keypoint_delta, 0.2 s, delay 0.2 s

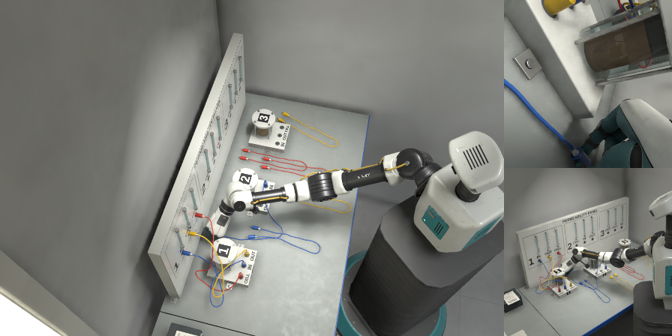R -179 1747 795, -46 88 11, -23 0 -97, 1, tips 15 36 124, 16 59 126, 6 44 65, -10 41 58, -21 40 52. Base. Camera 1762, -1 85 53, 100 1 0

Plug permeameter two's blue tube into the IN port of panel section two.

R510460501507501512508504521t503513496i503485494m500501498r499501499l500501499 B500500500
